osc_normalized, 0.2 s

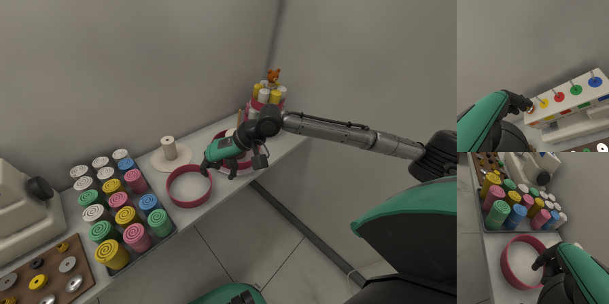R 412 -149 105, 0 0 -100, 48 88 0, 36, tips 15 12 124, 15 82 125, 6 43 74, -10 40 66, -22 39 60. L 352 417 340, 1 0 -100, -86 -51 -1, 96, tips 15 12 123, 21 -106 124, 4 -106 125, -13 -107 122, -28 -104 102. Base. Head -24 39. Camera 135 -35 511, 62 -32 -72, -40 -91 5

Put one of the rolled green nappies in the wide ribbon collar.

[-0.072, 0.274, 0.015, 0.000, 0.000, 0.000, 0.24, 0.000, 0.000, 0.000, 0.000, 0.000, 0.000, 0.000, 0.000, 0.000, 0.000, 0.000, 0.000, 0.000, 0.000, 0.000, 0.000, 0.000, 0.000, 0.000, 0.000, 0.000, -1.00, 0.000, 0.000, 0.000, 0.000, 0.000, 0.000, 0.000, 0.000, 0.000, 0.000, 0.000, 0.000, 0.000, 0.000, 0.000, 0.000, 0.000, 0.000, 0.000, 0.000]
